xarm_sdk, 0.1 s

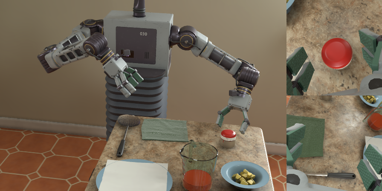R 636 87 242, 8 70 -71, 99 -11 1, 100. L 591 485 80, 61 -27 -75, -39 -92 1, 90. Camera 2172 349 916, -90 -13 -41, -15 99 2
right.set_servo_cartesian([635.9, 87.5, 242.3, 179.5, -45.1, 84.3])
right.set_gripper_position(760)
left.set_servo_cartesian([590.9, 484.6, 80.4, 178.9, -41.5, -22.5])
left.set_gripper_position(684)

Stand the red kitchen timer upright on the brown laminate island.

right.set_servo_cartesian([635.3, 87.4, 242.7, 179.5, -45.1, 84.3])
left.set_servo_cartesian([570.7, 494.1, 111.0, 178.8, -41.4, -22.4])
left.set_gripper_position(850)
